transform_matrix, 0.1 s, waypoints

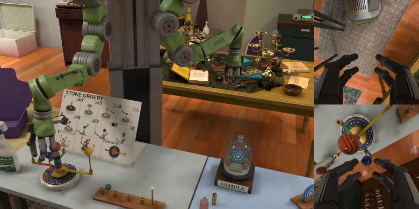R 443 -413 162, 9 -15 -99, 88 47 1, 37, tips 19 -27 146, 18 26 147, -18 22 145, -18 -22 145. L 22 479 195, 0 0 -100, -98 18 0, 40, tips 18 28 147, 18 -28 147, -18 -28 147, -18 28 146. Base. Camera 1429 -202 847, -87 18 -46, 20 98 0
right matrix: -0.463 0.881 0.092 0.443 0.869 0.472 -0.145 -0.413 -0.171 0.013 -0.985 0.162; gripper: 0.037; thumb: 0.019 -0.027 0.146; index: 0.018 0.026 0.147; middle: -0.018 0.022 0.145; ring: -0.018 -0.022 0.145
left matrix: -0.184 -0.983 0.000 0.022 -0.983 0.184 -0.001 0.479 0.001 0.000 -1.000 0.195; gripper: 0.040; thumb: 0.018 0.028 0.147; index: 0.018 -0.028 0.147; middle: -0.018 -0.028 0.147; ring: -0.018 0.028 0.146
base: 0.000 0.000 0.000

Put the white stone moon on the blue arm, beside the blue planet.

right matrix: -0.463 0.881 0.092 0.443 0.869 0.472 -0.145 -0.413 -0.171 0.013 -0.985 0.163; gripper: 0.038; middle: -0.018 0.025 0.146; ring: -0.018 -0.025 0.146
left matrix: -0.189 -0.982 0.001 0.023 -0.982 0.189 -0.005 0.480 0.004 -0.002 -1.000 0.195; index: 0.018 -0.028 0.146; middle: -0.018 -0.028 0.146
